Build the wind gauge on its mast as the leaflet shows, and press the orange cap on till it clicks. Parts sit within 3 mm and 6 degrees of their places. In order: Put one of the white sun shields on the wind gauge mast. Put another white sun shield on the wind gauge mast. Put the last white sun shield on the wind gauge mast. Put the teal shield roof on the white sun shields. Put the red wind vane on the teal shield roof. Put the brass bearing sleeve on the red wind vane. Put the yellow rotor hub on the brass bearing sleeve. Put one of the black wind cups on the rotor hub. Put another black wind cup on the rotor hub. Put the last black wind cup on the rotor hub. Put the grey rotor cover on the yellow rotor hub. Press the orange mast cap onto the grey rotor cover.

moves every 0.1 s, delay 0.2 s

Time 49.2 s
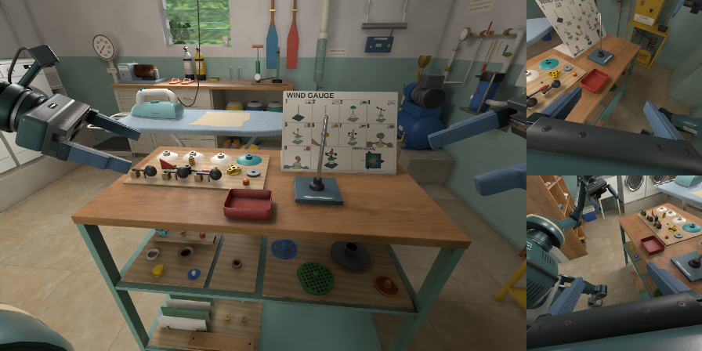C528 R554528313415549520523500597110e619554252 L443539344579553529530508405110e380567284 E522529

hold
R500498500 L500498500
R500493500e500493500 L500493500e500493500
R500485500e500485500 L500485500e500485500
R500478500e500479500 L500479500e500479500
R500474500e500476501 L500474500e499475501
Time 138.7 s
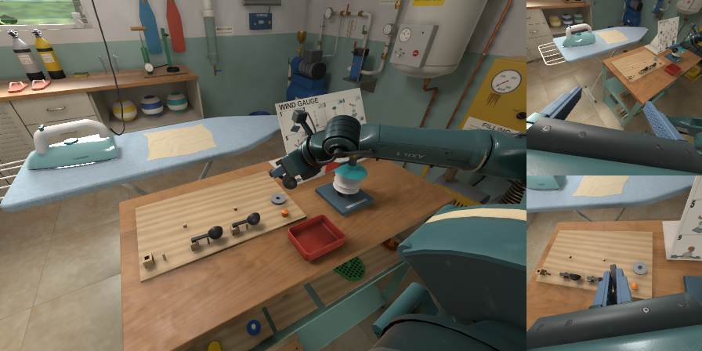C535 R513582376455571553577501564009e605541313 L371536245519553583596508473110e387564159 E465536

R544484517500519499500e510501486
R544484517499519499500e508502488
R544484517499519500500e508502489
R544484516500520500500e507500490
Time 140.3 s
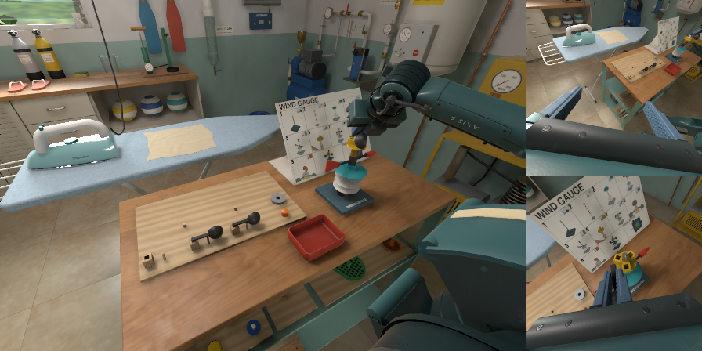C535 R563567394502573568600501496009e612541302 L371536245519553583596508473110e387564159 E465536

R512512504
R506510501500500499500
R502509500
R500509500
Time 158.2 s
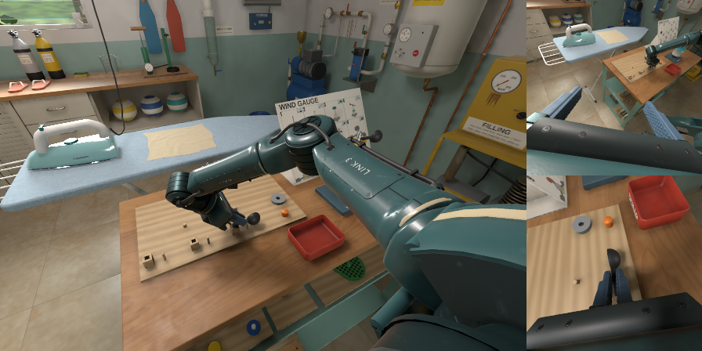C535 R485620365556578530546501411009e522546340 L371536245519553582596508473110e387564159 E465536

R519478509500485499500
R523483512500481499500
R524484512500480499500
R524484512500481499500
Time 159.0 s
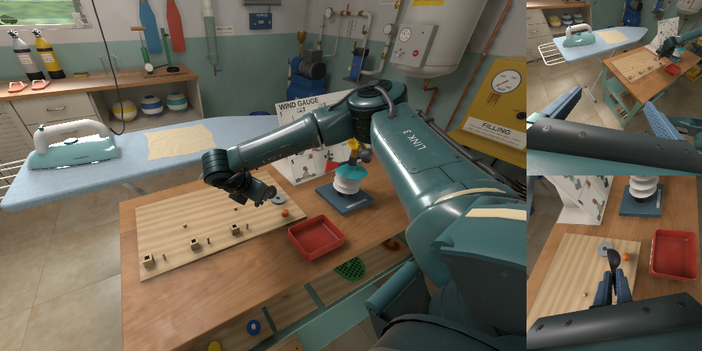C535 R501603374537576553581501442009e550532342 L371536245519553583596508473110e387564160 E465536

R523485511501480499500
R523485511501480499500
R523484511501481500500e553508481
R524484510500481500500e553512477
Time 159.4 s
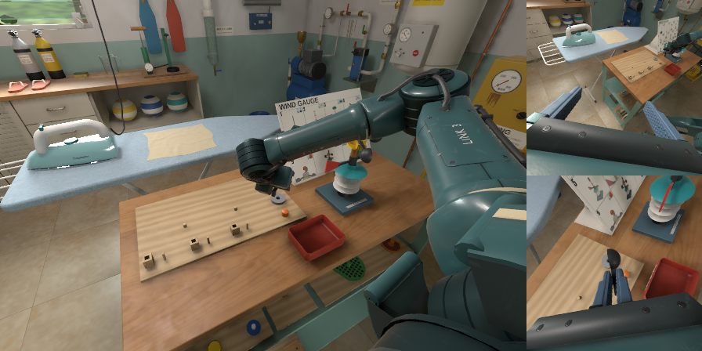C535 R511596378521576562595500467009e569528337 L371536245519553583596508473110e387564160 E465536

R524485510500481499500
R522484510501480499500
R522485510501480500500
R523485509501481500500
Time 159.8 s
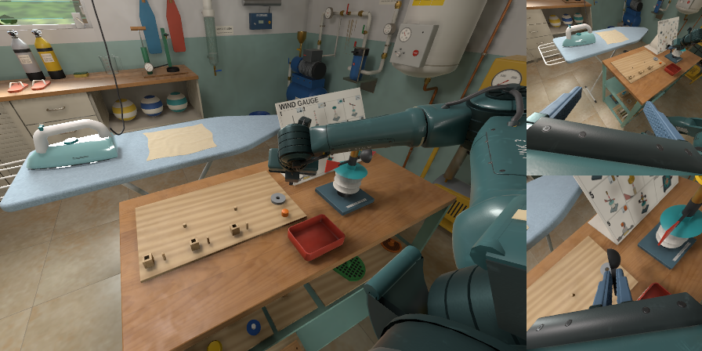C535 R521589383501575566600500499009e590533327 L371536245519553583596508473110e387564160 E465536

R523485509501481500500
R523485509501480500500
R523485509500480500500
R523484509500480500500
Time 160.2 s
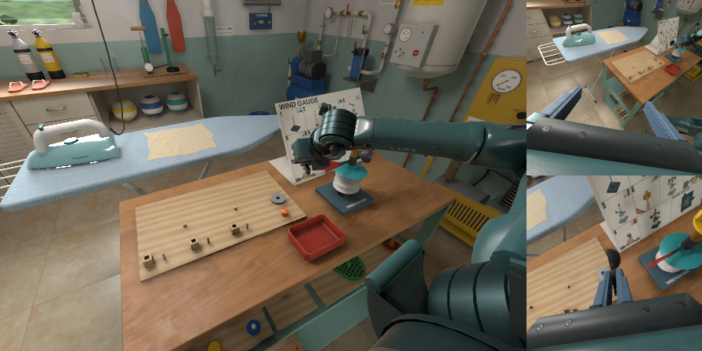C535 R530583386484574565597500523009e604541313 L371536245519553583596508473110e387564160 E465536

R522485508501480499500
R522485507501480500500
R522485507501479500500
R523484507501479500500
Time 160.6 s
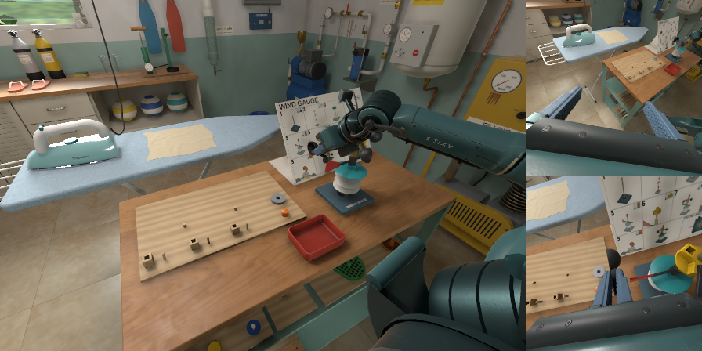C535 R539576390467573559587500549009e610547304 L371536245519553583596508473110e387564160 E465536

R523484507501480500500
R523485507500480500500e498502503
R522486507500480500500e496500507
R519487506501482500500
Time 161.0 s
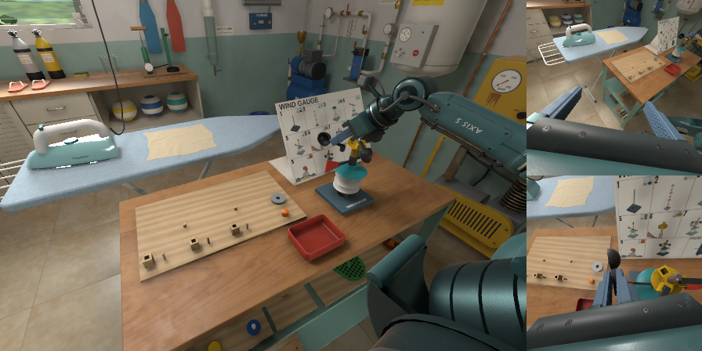C535 R550569394449573546567500574009e611549302 L370536245519553583596508473110e387564160 E465536

R516489504501486500500
R509493502500492500500
R503497501500497500500
R500500500
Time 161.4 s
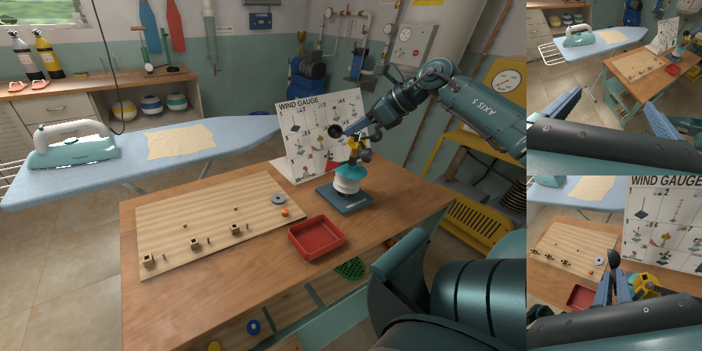C535 R556565395442572537554499584009e609547305 L371536245519553583596508473110e387564160 E465536

hold
R500501502
R502503516
R505506530500500501500
R506508535
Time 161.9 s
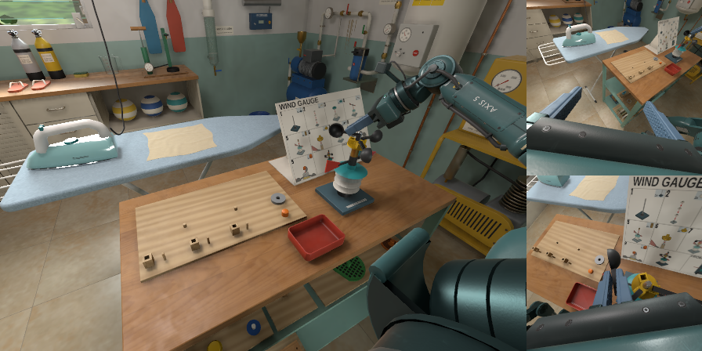C535 R556565396442572538553499585009e608546307 L371536245519553583596508473110e387564160 E465536

R505508530501500501500
R503509518
R502510508
R501510502
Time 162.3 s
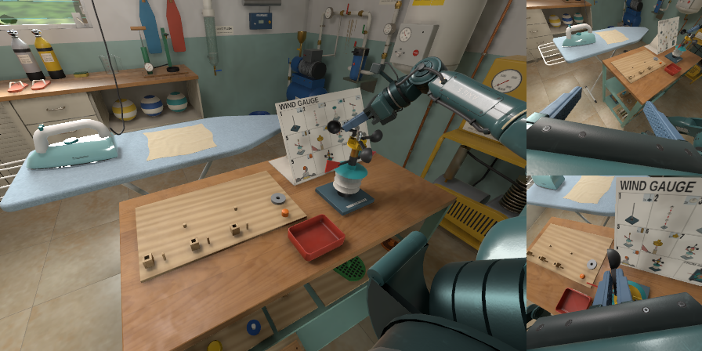C535 R558569409441571538553499585009e603539315 L371536245519553582596508473110e387564159 E465536

R499508500
R499506500
hold
R500500500
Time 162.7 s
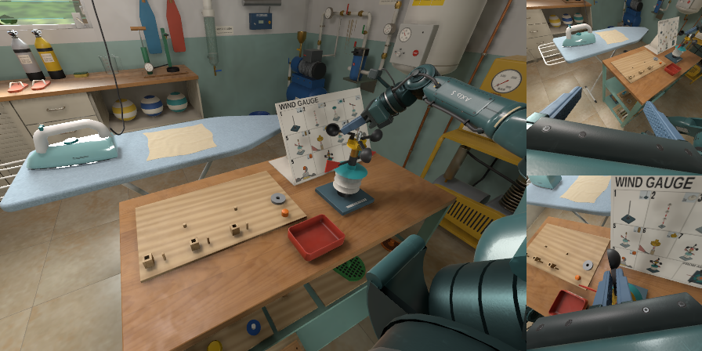C535 R558572410441571538553499585009e603539315 L371536245519553583596508473110e387564160 E465536

hold
hold
hold
R500502500
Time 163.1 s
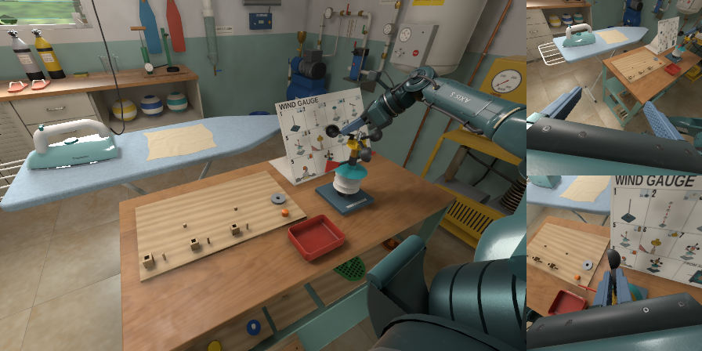C535 R558572410441571538553499585009e603539315 L371536245519553583596508473110e387564160 E465536

R500505500
R500507500500501500500
R500506500
R500504500
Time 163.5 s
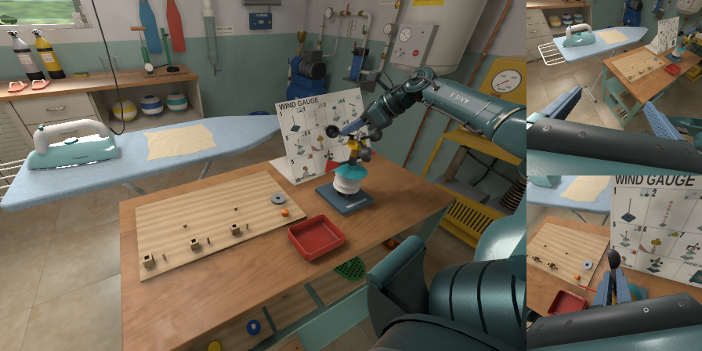C535 R558574410441571538553499585009e603540315 L371536245519553582596508473110e387564160 E465536

hold
hold
R500501500499500500519
hold
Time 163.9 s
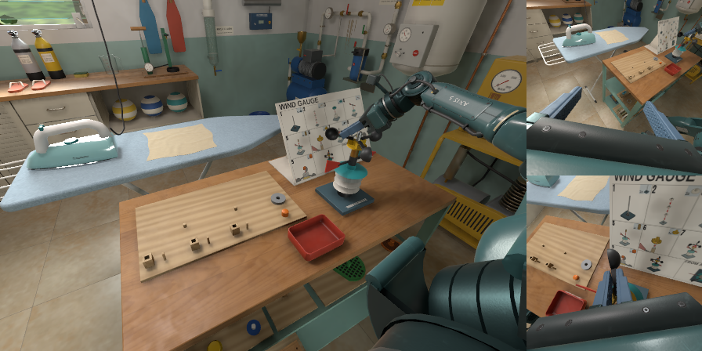C535 R558575410441571539554499584009e603540315 L371536245519553583596508473110e387564160 E465536

R500500501500500500500
hold
hold
hold
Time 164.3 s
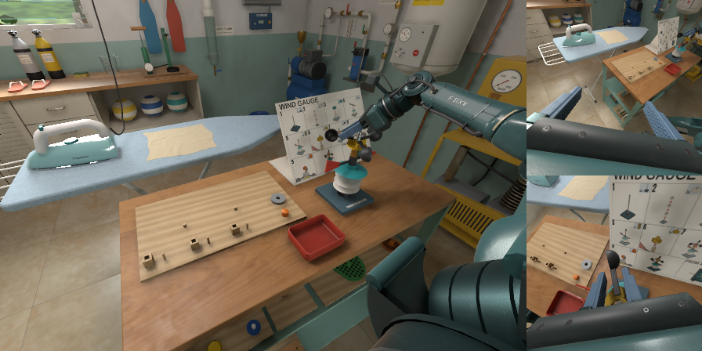C535 R558575410441571538554499584028e603540315 L371536245519553583596508473110e387564160 E465536

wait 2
R502487498
R501475495500501500506
R488475490500504500500
R473485485500507499506
R462500482500509499500
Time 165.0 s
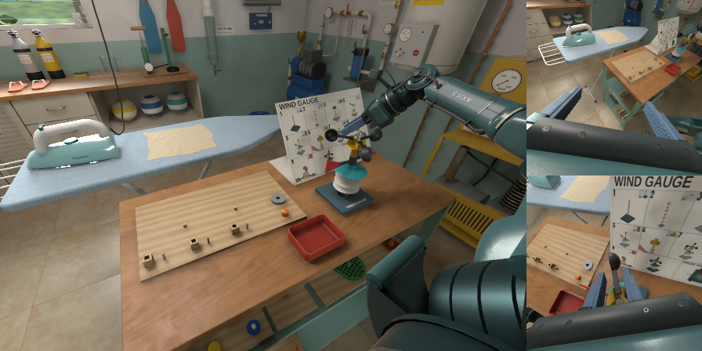C535 R557568408442571540556499583034e604540313 L370536245519553583596508473110e387564160 E465536

R459512482500510500506
R460524482499510500500
R463530484499510500506
R466535485499510500500
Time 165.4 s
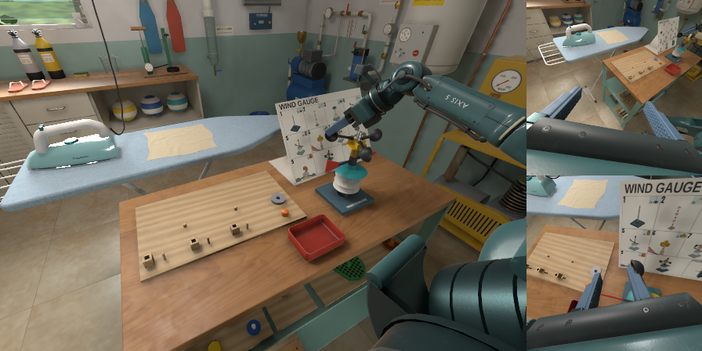C535 R540571400449572547567499575045e606542310 L371536245519553582596508473110e387564160 E465536

R468538486500510500507
R470540487500510500500
R473542488500510500506
R475543489499510500500
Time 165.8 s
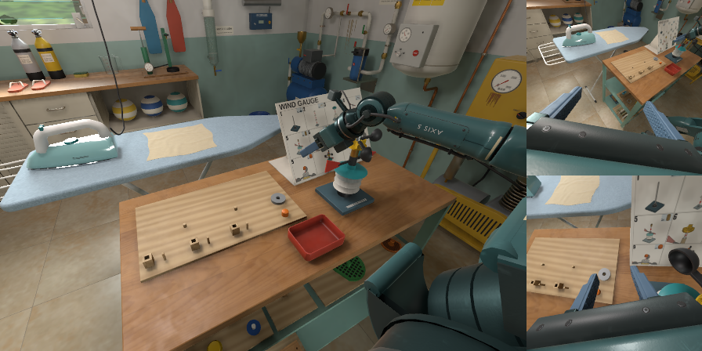C535 R528585395455572552575499566059e605542312 L371536245519553582596508473110e387564160 E465536

R477545491499510500503
R479546499500509500500
R482545506500507500500
R487538510
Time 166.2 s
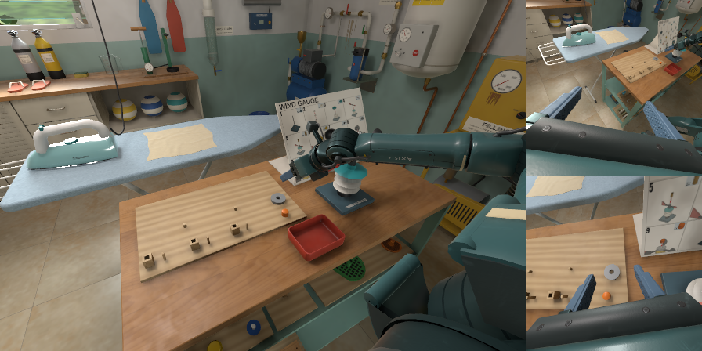C535 R517606391463573557584500554068e597540321 L371536245519553582596508473110e387564160 E465536

R492528510
R496515506
R499505502
hold
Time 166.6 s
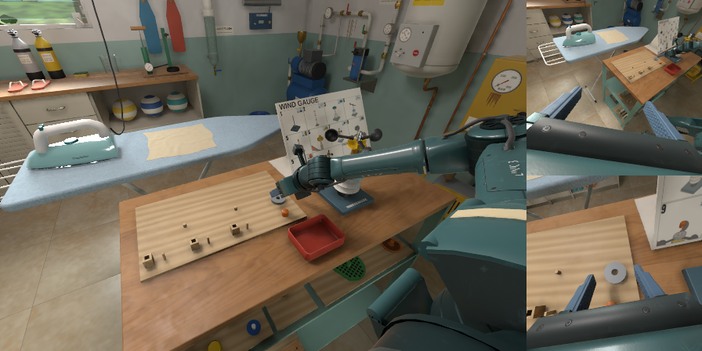C535 R512619394465574558586500551068e589542328 L371536245519553582596508473110e387564159 E465536

hold
R500500500
R499501501
R496507505
R493513509
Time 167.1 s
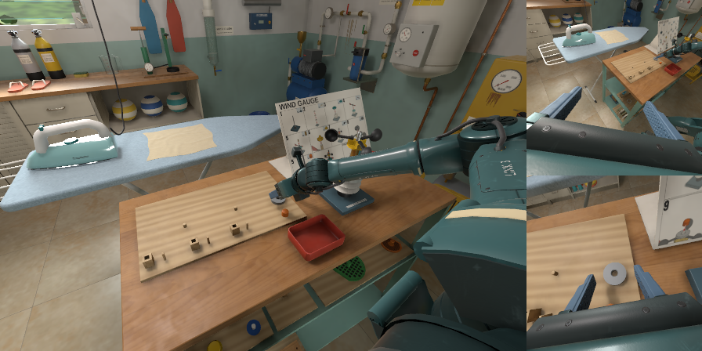C535 R513619394465573558586500551068e589542328 L371536245519553582596508473110e387564160 E465536

R493515509
R495513506
R498511503
R499510501
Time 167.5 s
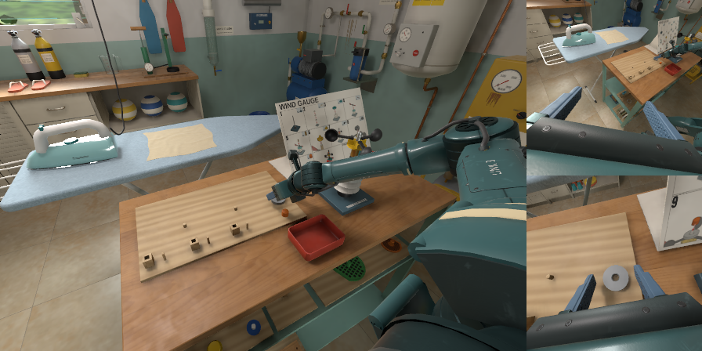C535 R510624398465574558586500551068e584544331 L371536245519553582596508473110e387564159 E465536

R500506501
hold
hold
R500500500501500500460
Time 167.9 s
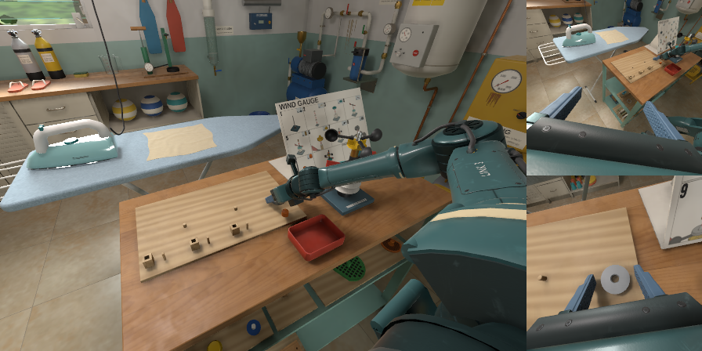C535 R510627398465573558586500551068e582546332 L371536245519553582596508473110e387564160 E465536

R500500500501500500460
R500500500500500500460
R500500500500500500460
R500500500500500500490
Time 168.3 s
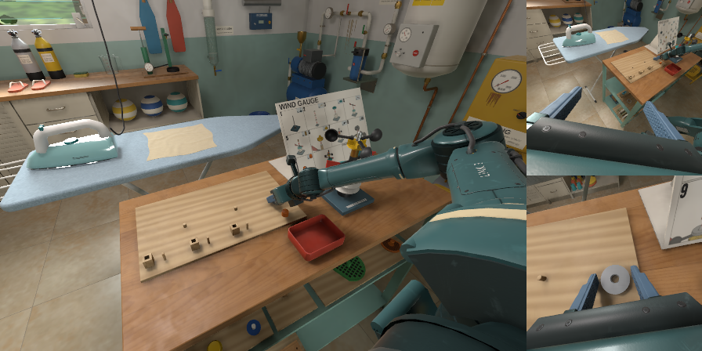C535 R510627398465573559586500551049e583546332 L371536245519553582596508473110e387564160 E465536

R500500500500500500490
R500500500500500500490
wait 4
R501485500
R503469499500501500500
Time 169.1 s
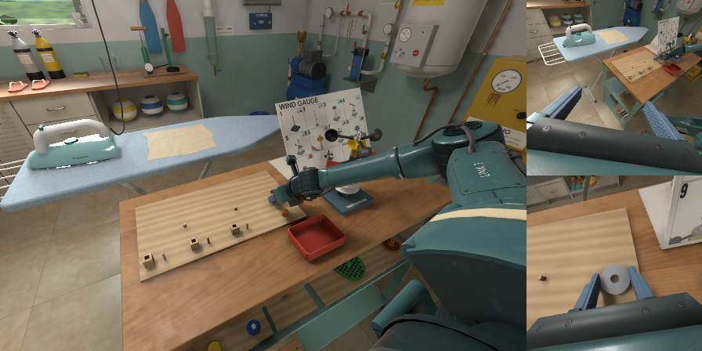C535 R510627398465573559586500551049e583546332 L371536245519553582596508473110e387564160 E465536

R510455499500504500500
R517451500499508500500
R525449501499512501500
R531451500500514501500
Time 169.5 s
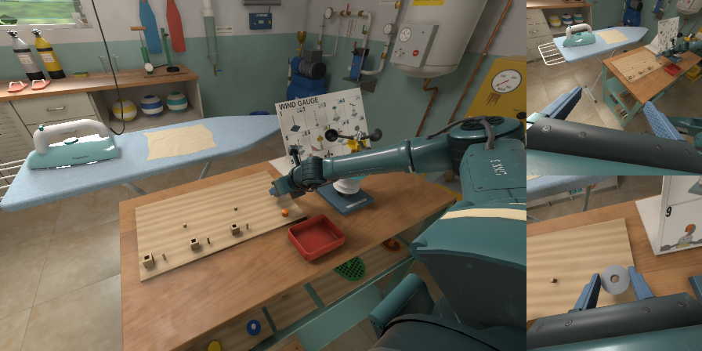C535 R513613398467573560588500548049e590541327 L371536245519553583596508473110e387564160 E465536

R534453499500515500500
R534453500500516500500
R534453500500516500500
R534453500500516500500
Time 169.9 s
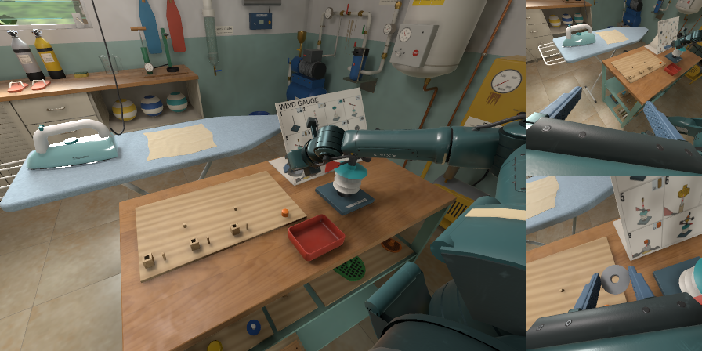C535 R525593398479573565596501530049e599540319 L371536245519553583596508473110e387564160 E465536

R535453500500516500500
R534454499500515500500
R529460499500513500500
R522469500501511500500
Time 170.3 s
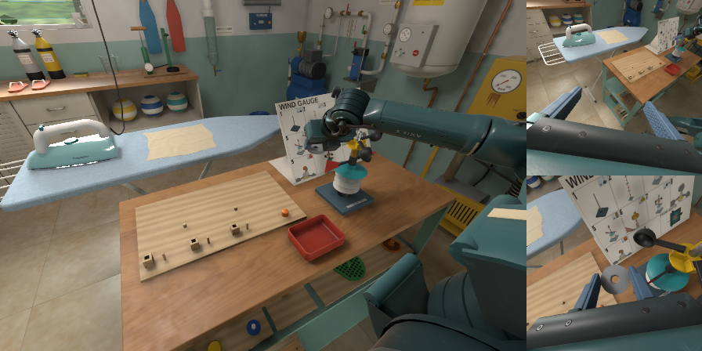C535 R539573398494573568600501508049e603540314 L371536245519553583596508473110e387564160 E465536

R512483501
hold
hold
hold
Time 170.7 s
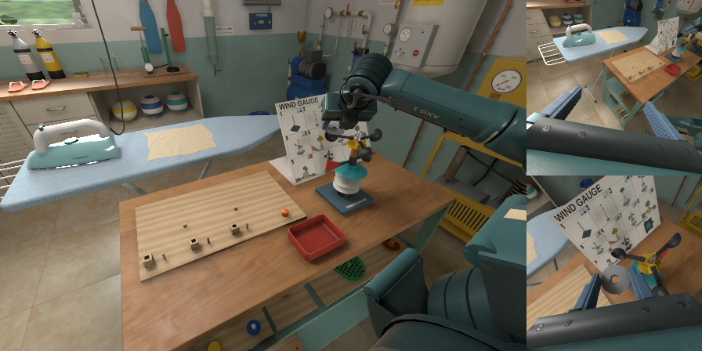C535 R547563398502572569600501496049e604539314 L371536245519553583596508473110e387564160 E465536

R514501505
R529502511
R541503515
R544503516499499500500
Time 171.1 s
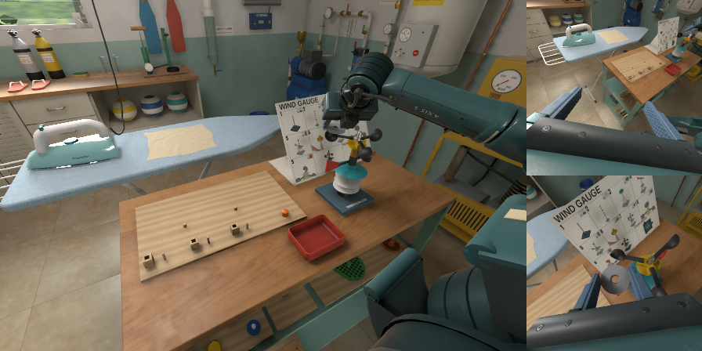C535 R553563400502572569600501496049e605540312 L371536245519553583596508473110e387564160 E465536

R535505512
R523508508
R510511504501500500500
R504513501
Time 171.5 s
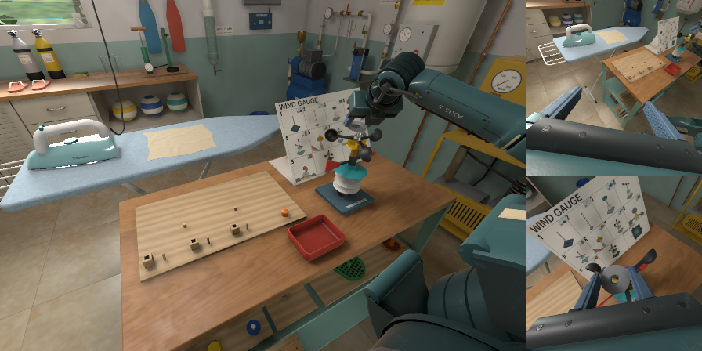C535 R566565405501573568600501497049e608542307 L370536245519553583596508473110e387564160 E465536

R500514500
R500514500
R499513500
R500510500
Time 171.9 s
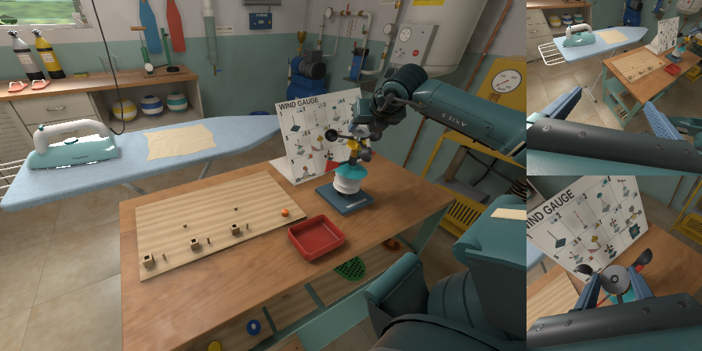C535 R568570406501572569600501497049e609543306 L371536245519553583596508473110e387564160 E465536

R500505500
hold
hold
R500503500499500500519
